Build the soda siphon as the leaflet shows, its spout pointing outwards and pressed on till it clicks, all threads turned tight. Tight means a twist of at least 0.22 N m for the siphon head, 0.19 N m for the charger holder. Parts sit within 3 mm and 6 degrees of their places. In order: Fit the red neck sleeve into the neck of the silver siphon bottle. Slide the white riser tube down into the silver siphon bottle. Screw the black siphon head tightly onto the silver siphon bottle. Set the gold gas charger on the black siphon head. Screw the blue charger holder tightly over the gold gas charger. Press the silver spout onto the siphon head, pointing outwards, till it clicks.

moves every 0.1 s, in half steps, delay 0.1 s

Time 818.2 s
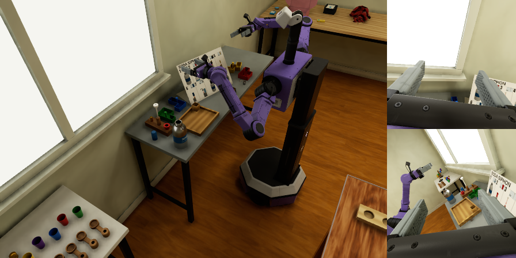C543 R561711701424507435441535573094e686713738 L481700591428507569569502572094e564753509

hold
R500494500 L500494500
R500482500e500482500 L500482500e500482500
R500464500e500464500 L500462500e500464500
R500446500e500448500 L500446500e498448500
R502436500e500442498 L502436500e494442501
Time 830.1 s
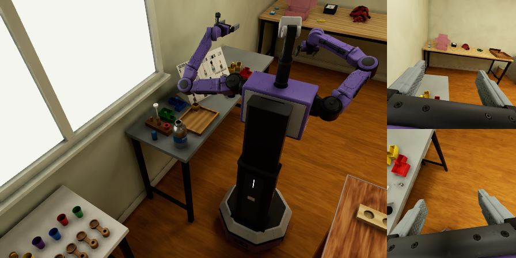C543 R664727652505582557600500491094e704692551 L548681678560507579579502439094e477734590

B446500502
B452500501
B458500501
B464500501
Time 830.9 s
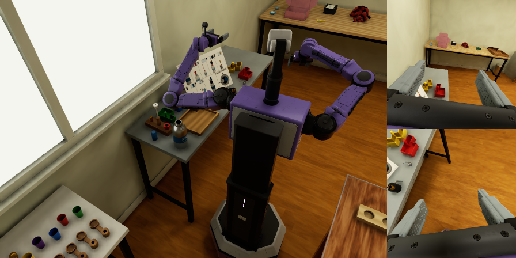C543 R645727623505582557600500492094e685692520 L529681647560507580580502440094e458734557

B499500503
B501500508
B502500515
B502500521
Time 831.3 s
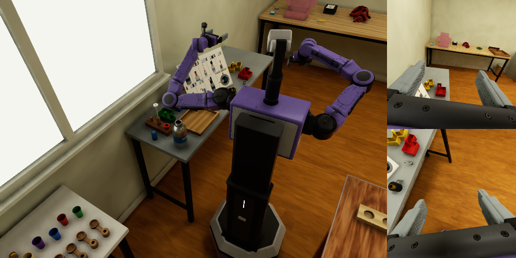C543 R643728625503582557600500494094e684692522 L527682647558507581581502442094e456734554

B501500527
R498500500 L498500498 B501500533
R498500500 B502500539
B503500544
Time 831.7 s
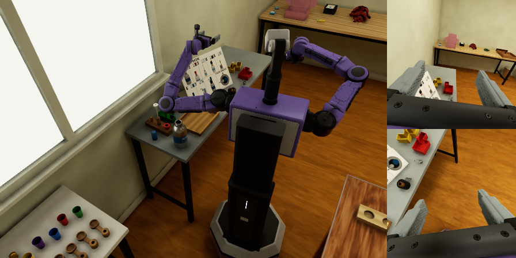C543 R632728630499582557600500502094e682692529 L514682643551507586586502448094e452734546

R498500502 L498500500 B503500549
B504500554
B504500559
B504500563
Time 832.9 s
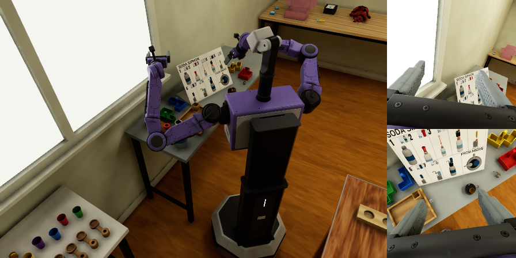C543 R543728646466582546581500558094e644692590 L439682589494507600600502506094e443735476

L500498498 B506500586
B505500586
B505500587
B506500586
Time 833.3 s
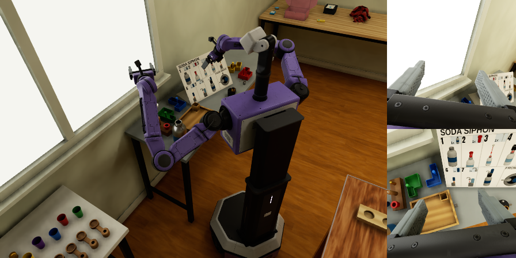C543 R506728636456582536563500577094e617692607 L420682554469507595595502531094e453735446

B506500585
B505500583
B505500582
B505500580
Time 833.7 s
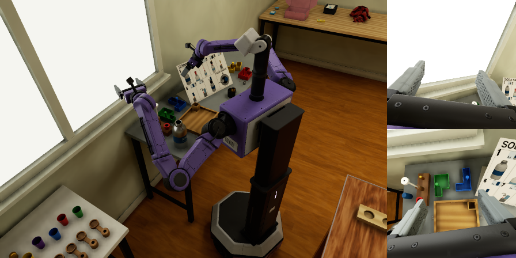C543 R473728617448582524542500591094e587692617 L410682516446507584584502554094e469735420

B505500577
B505500573
L500500502 B505500570
B504500566
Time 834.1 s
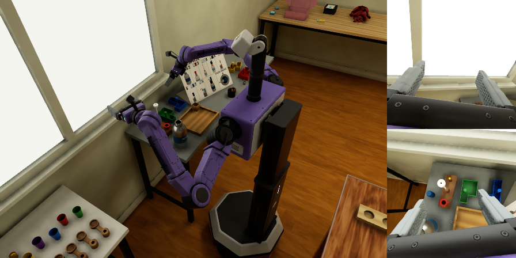C543 R448727593444582512520500598094e559692619 L409682481428507569570502572094e489735400

B504500562
R502500502 B504500557
B503500552
B503500547
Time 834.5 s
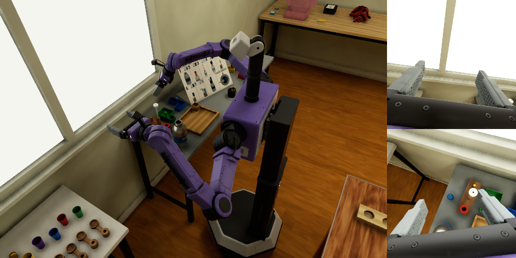C543 R432727570443582501502500600094e536692616 L415682453417507555555502583094e508735388

B503500541
L501498504 B503500536
B502500530
B502500524
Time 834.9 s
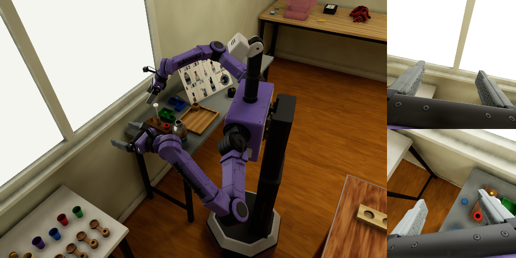C543 R424728554443582494490500600094e521692612 L421682436411507545545502589094e523735382

R502500502 L500500502 B501500518
B501500513
R503500504
L500500502
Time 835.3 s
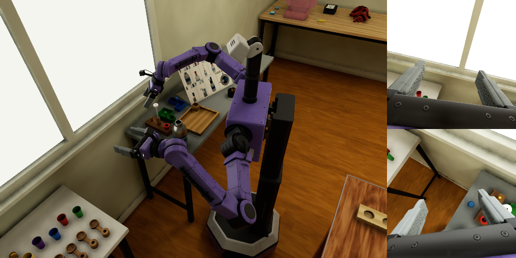C543 R422728547443582491485500599094e514692609 L424682429409507540540502592094e529735379

hold
hold
R500498500
hold
hold
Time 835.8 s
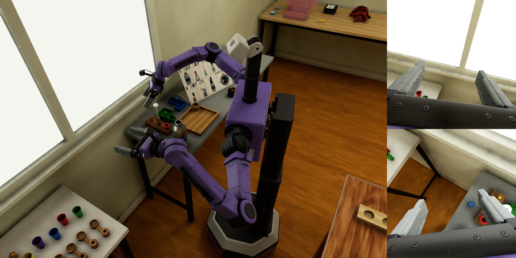C543 R422728548443582491485500599094e514692609 L424682429409507540540502591094e529735379

hold
R508514511500502500468
R515530522502504498500
R527554539501510496500
R539570551501514496500
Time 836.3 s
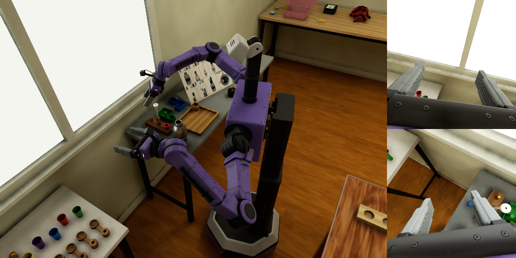C543 R423729549443582492486500599062e515692611 L424682429409507540540502591094e529735380

R548584560501516496500e535524550
R553588566501516496500e537532554
R555592565501516496500
R557592563500516498500
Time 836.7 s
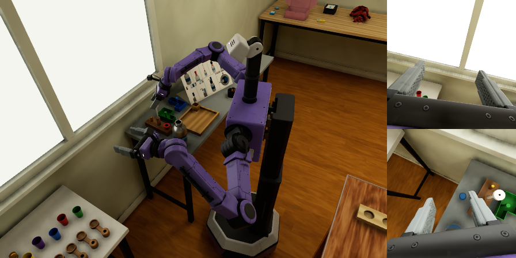C543 R430743559445583498495499600062e520696619 L424682429409507540540502591094e529735379

R554594559500514500500
R552596558500512502500e544544547
R548600554500510502500
R545602551498508502500
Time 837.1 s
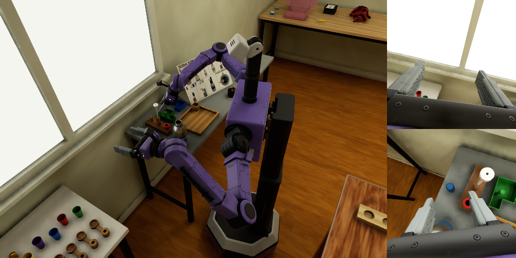C543 R439759569445583503504499600062e528702627 L424682429409507540540502591094e529735379

R538600543498506502500
R533594536498506502500
R526578527e518538514
R517558518e514532512
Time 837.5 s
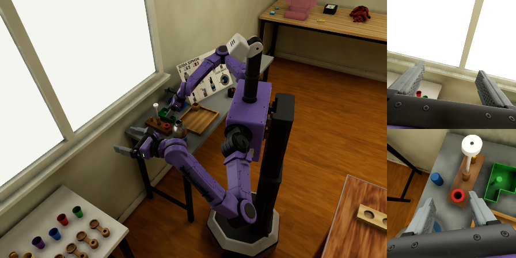C543 R446776578444582504508500600062e534710633 L424682429409507540540502591094e529734380

R510532511
hold
R502504502
hold
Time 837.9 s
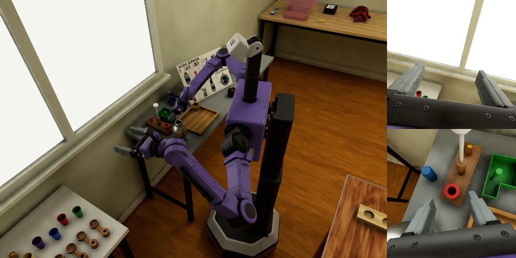C543 R448784580443582505509501600062e536714634 L424682429409507540540502591094e530734380

hold
R492514499
R484528500
R476546501
R472554500
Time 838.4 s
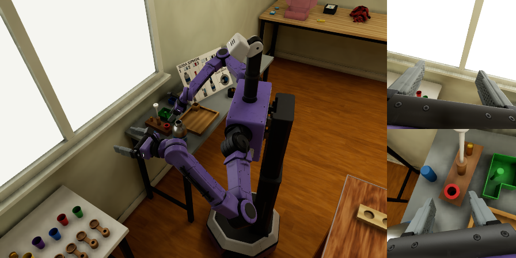C543 R447786580444582505509500600062e535715634 L424682429409507540540502591094e530734380

R472552500
R474546499
R476540501
R476536503
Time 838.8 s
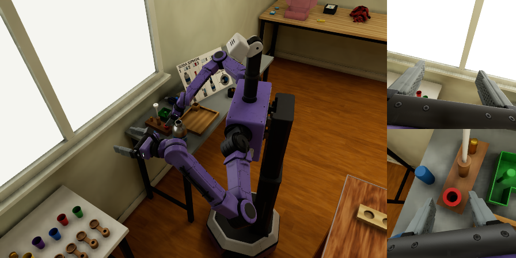C543 R442795580444583505509500600062e529718631 L424682429409507540540502591094e530734380

R478532503e483522490
R480528503
R488518500
hold
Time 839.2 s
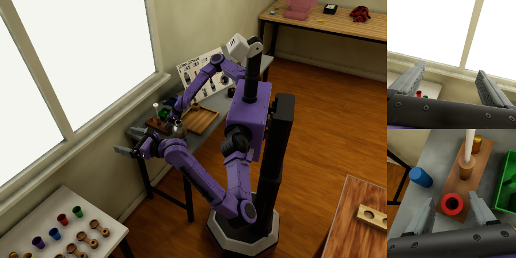C543 R438802580444583505509500600062e526722629 L424682429409507540540502591094e529735379

R498502500
R500500502500500502460
R500500502500500500460
R500500500500500500460
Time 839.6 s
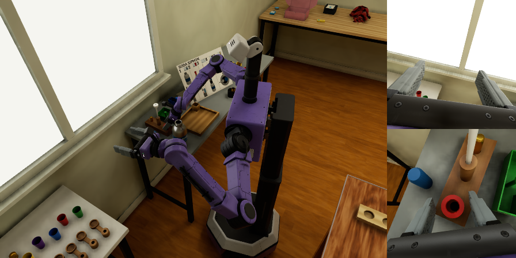C543 R438802580443582505509500600050e525722629 L424682429409507540540502591094e529735379

R500500500500500500490
R500500500500500500490
R500500500500500500490
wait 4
R500482500
R500464500
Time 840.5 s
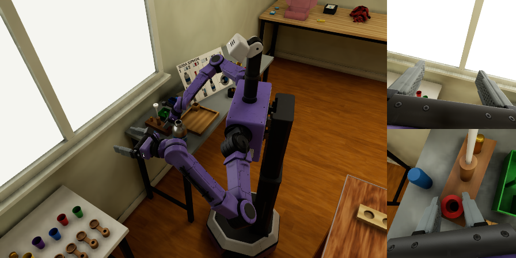C543 R438802580443582505509500600040e525722629 L424682429409507540540502591094e529735379

R500440500
R502426500e515466508
R504410501502502500500e517462508
R510398501504504499500e519458508
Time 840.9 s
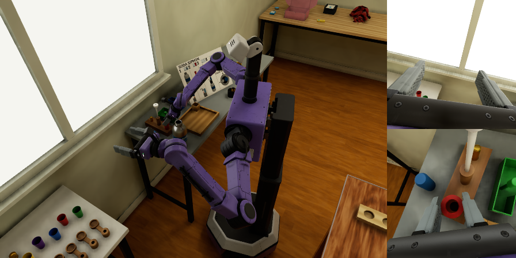C543 R438794580443582505509500600040e527717630 L424682429409507540540502591094e529735379

R522388499506508499500e521450505
R533382492506510497500e523442503
R544384484506512497500e522442501
R551386477506512497500e522442499
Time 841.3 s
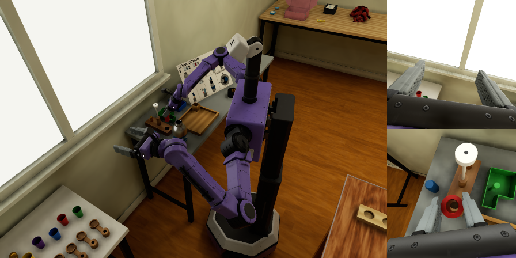C543 R441775580444582509512498599040e531709631 L424682429409507540540502591094e529735379

R558392466504512497500
R563400457504510497500
R567410443502510500500
R570422432502510500500
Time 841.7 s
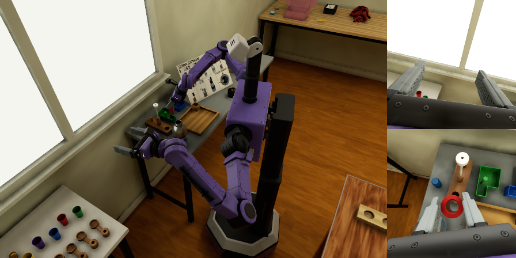C543 R452754574445582515520495598040e535696629 L424682429409507540540502591094e529734379

R570440418498510500500e491436463
R571458410496508501500e484442458
R568486406494506501500
R563510413494504501500
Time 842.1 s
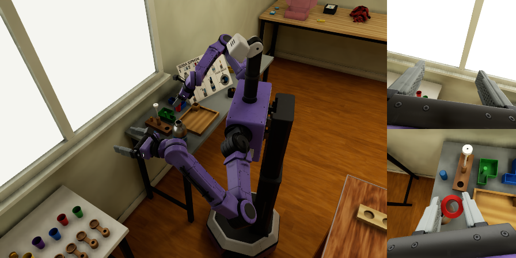C543 R462744562445582517524496597040e534688625 L424682429409507540540502591094e529735379

R550528433494502501500
R534532455494500501500
R517524478
hold
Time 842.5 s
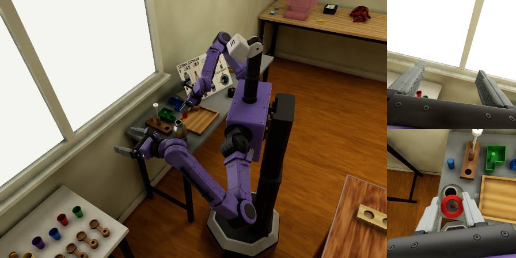C543 R472747549445582516526499596040e530682618 L424682429409507540540502591094e529735379

hold
R502500500
hold
R498500500
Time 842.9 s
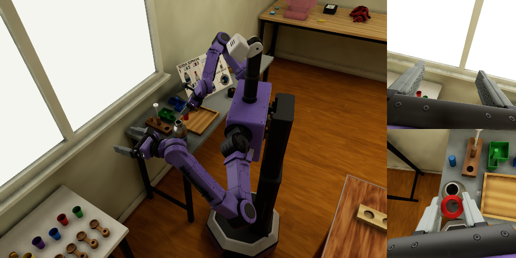C543 R473749548445582514526500597040e529682617 L424682429409507540540502591094e529735379

R484502504
R469506508e489518506
R451510513498500502500e483526506
R444514516e483528508
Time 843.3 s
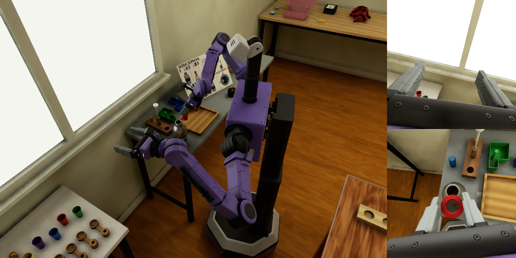C543 R470749549445582515526500597040e528683617 L424682429409507540540502591094e529735379

R449522515e482526504
R465528511e482524502
R482534504
R494538501
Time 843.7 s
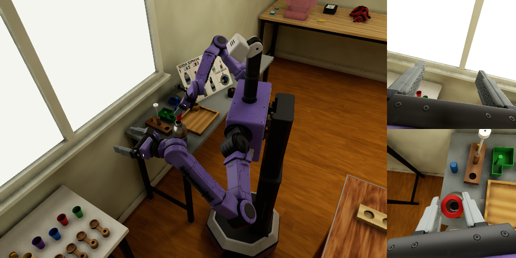C543 R462752551444582514526501597040e525687618 L424682429409507540540502591094e529735379

R498540500
R500540500
R500540500
R502540500
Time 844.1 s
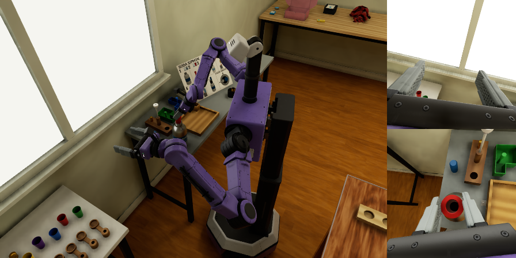C543 R461759551444582514526501597040e523690618 L424682429409507540540502591094e530734379

R502538500
R500532500e490520501
R500522500
hold
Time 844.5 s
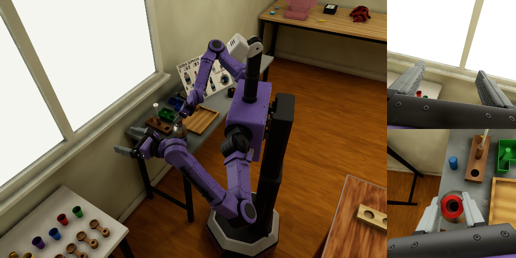C543 R461766551444582514526501597040e520693617 L424682429409507540540502591094e529734379

hold
hold
R502500500500500500522
hold
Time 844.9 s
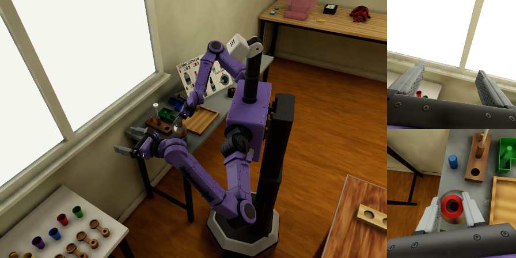C543 R461767551444582514526501597040e520694617 L424682429409507540540502591094e529735379

hold
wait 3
R510484499
R520468495
R527454494
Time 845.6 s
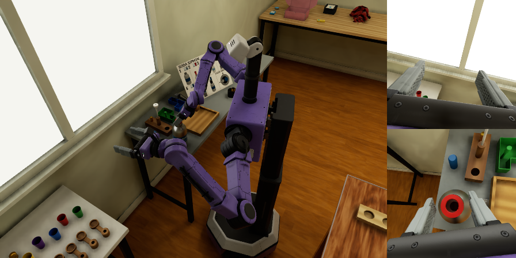C543 R462766551444582514526501597062e521692617 L424682429409507540540502591094e529735379

R530452496500502500500
R513454506
R491462521500502500493e522496517
R459470544500504500500e520512526
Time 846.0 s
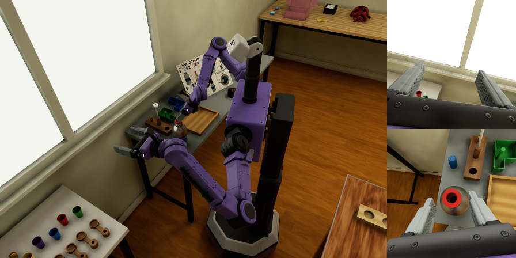C543 R466759550444582514526501596062e524688618 L424682429409507540540502591094e529735379

R435476561e518522528
R419480575502504500500e516526526
R412484582502504500500e511528523
R411486586502506500500e509526521
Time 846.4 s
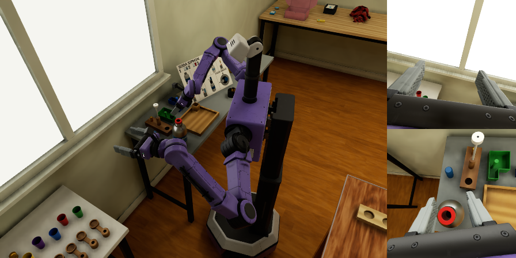C543 R454754561445582516529501596055e528692623 L424682429409507540540502591094e529735379

R413486588502506502500e504524516
R418486585e502522512
R424486579501504504500e501520510
R438486563
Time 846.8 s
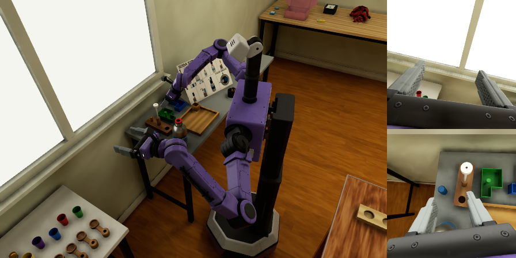C543 R441752574445582518531500595055e528696625 L424682429409507540540502591094e529734380

R456490546
R475492525
hold
hold
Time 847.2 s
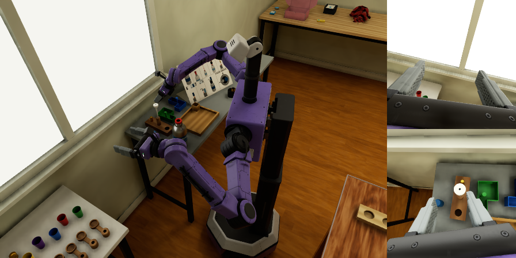C543 R432750583445581518532501595055e528697626 L424682429409507540540502591094e529735379

R500500500
hold
R500502502
R502510512
R501520524
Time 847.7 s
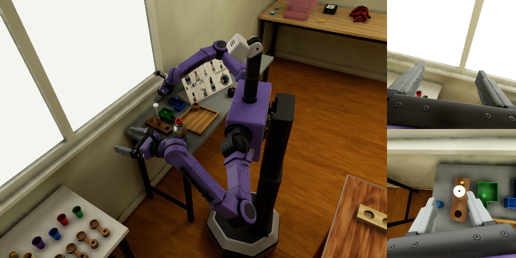C543 R432750584444581519532501595055e528698626 L424682429409507540540502591094e529735379

R494538529
R486552528
R479556521e486532502
R474550516
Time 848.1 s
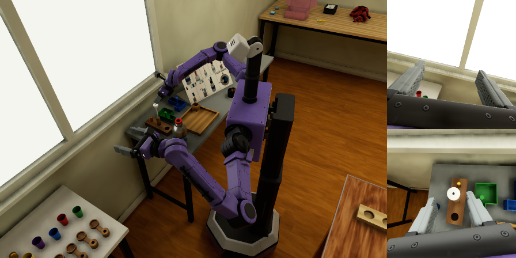C543 R430756589444581519532501595055e529700627 L424682429409507540540502591094e529735379

R475544509
R475538507
R479534507
R481528509
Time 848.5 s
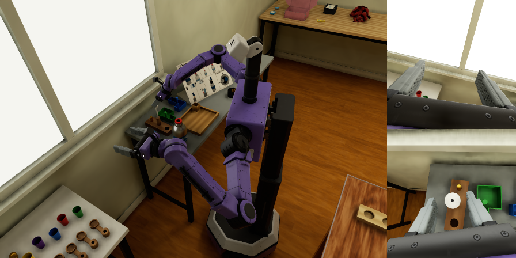C543 R426764590444581519532501595055e526705626 L424682429409507540540502591094e529735379

R487520506
hold
hold
R500500500502500502460
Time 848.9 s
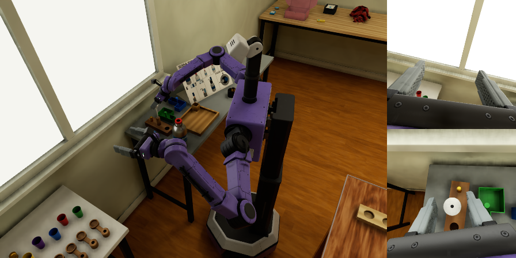C543 R424768591444581519532500595055e524706625 L424682429409507540540502591094e529735379

R502500500500500502460
R502500500500500500463
hold
hold
hold
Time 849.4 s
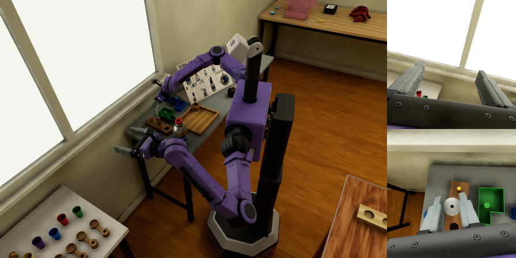C543 R424768591444581519532500595030e524706626 L424682429409507540540502591094e529735379

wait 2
R500484500
R500466500
R500448500
R500438500e508478499
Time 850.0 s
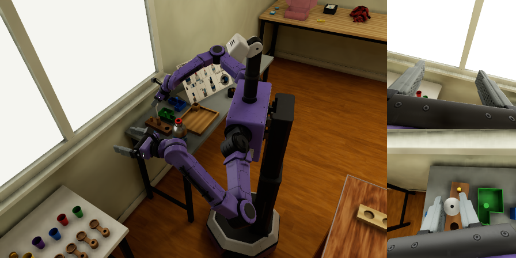C543 R424764591444581519532500595030e524705625 L424682429409507540540502591094e529735379

R500428500e508478499
R500420500e508476497
R500410500e507470495
R502406500e509466493
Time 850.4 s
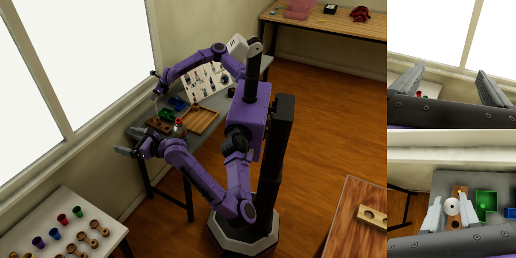C543 R424752591444581519532500595030e525701625 L424682429409507540540502591094e529735379

R509408495e509466493
R522418487502498500500
R547428474504498499500
R573438460506496497500
